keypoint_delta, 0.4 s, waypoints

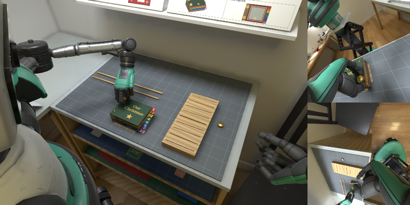R 239 430 279, -43 13 90, 9 99 -10, 6, tips 15 32 124, 15 63 126, 7 44 74, -10 40 66, -21 39 60. L -161 599 625, 0 100 0, 22 0 98, 23, tips 17 -29 124, 23 -66 125, 6 -67 125, -9 -40 62, -21 -40 55. Base. Camera 667, -4 71 70, 100 6 0

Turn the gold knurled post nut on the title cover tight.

R500500500499495501500504500t500500500i500500500m500500500r500500500l500500500 L499499500464501496538501502t499501500i500499501m500501500r500500503l500500502 B500500500
